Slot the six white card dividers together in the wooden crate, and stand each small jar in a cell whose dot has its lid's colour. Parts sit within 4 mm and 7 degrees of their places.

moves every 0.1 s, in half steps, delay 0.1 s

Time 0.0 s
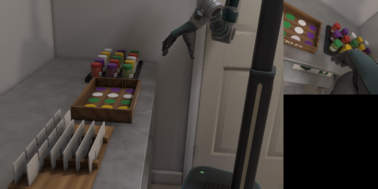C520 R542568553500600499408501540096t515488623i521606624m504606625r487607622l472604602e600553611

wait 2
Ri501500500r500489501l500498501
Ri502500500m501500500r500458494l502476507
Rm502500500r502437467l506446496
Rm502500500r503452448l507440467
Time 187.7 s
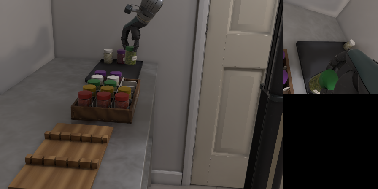C520 R494568566500600500436499577039t515519624i524573625m506574625r490542556l478542551e543485614

R499498385e420526431
R499498385e425528425
R499498385499500498500e432532418
R499498385e439532413
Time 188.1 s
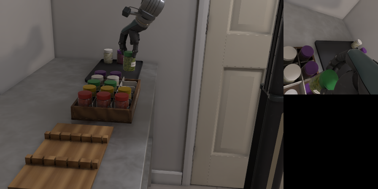C520 R493567544500600501436499577039t515519624i524573625m506574625r490542556l478542551e529489602

R499498387e445528407
R501498401e457522418
R501498422e471518435
R501498451e483510461
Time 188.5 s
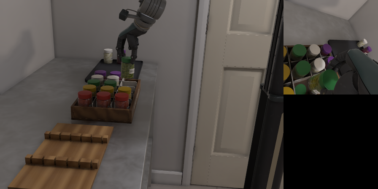C520 R492567520500600500436500577039t515519624i524573625m506574625r490542556l478542551e516497579

hold
R502498496
hold
hold
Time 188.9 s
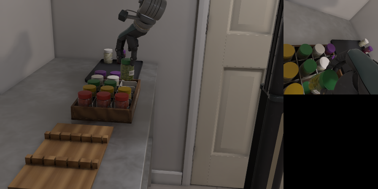C520 R492567518500600500436500577039t515519624i524573625m506574625r490542556l478542551e515497577

R500516500
R499534506
R502546506
R501552502
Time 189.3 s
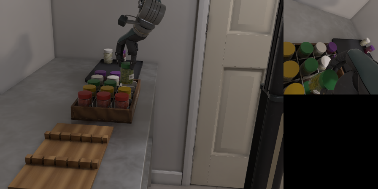C520 R492574519500600500436500577039t515519624i524573625m506574625r490542556l478542551e516500577

R502558499e505522489
R501558497
R502548496
R503536498t499515497i500493499r500501500
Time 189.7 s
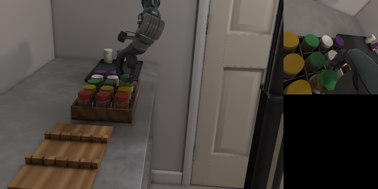C520 R492586519500600500436500577039t515519624i524573625m506574625r490542556l478542551e517506575

R502522499
R502514499
R503508498
R501506497
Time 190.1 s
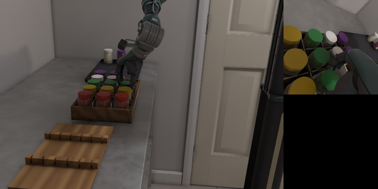C520 R492590519500600500436500577039t514519624i524572625m507574625r490543556l478542551e518508574

Rt502515497m499491497
hold
hold
Rt501508499i499497499m500496499
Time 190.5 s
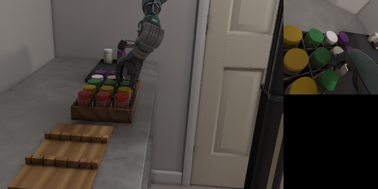C520 R492590519500600500436500577039t515518624i524572625m506573625r490543556l478542551e518508574

R504500499t499500500i500501500m501500500
Rt500499500m500501500
Rt500499500i500501500m500502500
R502500499t500498500i500502500m500502500
R502496499t499498500i500503500m500503500
R502476499t500494500i500508500m500506500r500499502l500499503
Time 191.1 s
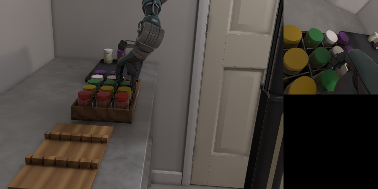C520 R492590519500600500436500577046t514515624i524575625m506577625r490543556l478542551e518508574

R501454502t500496500r500498506e492472513
R498444523r500499505l501498506e496460534
R496448551i499501500e509458557
R493468579t501500500r500500502l500500503e524462575
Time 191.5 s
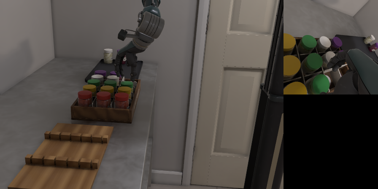C520 R491580525500600500436500577055t514511624i524582625m506582625r490541562l479539557e518501581

R493490597r500500502l500500502e536466582
R493502604r500500502l500500502e543466582
R493502604r500500502
R490502603
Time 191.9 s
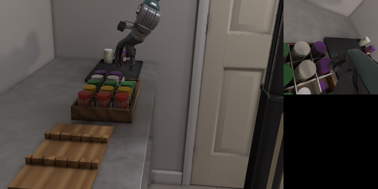C520 R489579547500600500436500577055t515511624i523582625m506582625r490541564l478539559e527494598

R490502603r500499501e556472566
R491502605r500499501e557470560
R491502605501500502500r500499501e560472556
R490502603e557474548
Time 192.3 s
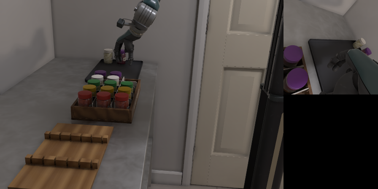C520 R487580570500600500436500577055t515511624i523582625m506582625r490540566l478540559e540488611

R492500602e554476541
R490500603e553478536
R493502604e553482532
R491502605e550486527
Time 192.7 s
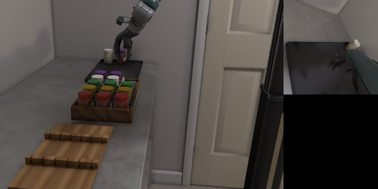C520 R485580590500600500436500577055t515511624i523582625m506582625r490540566l478540559e549484617

R491500605e543490521
R492500602e536488517
R492500602e528490513
R493502604e520494508
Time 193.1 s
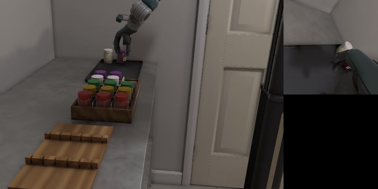C520 R483581613500600500436500577055t515511624i523582625m506582625r490540566l478540559e558481622

R491500605
R490500603
R492502602
R493502601
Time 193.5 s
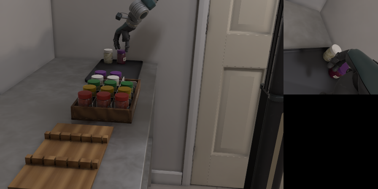C520 R481582638500600499436501577055t515511624i523582625m506582625r490540566l478540559e562481624

R494500595e482506495
R494498577e478504493
R495498554
R499498527
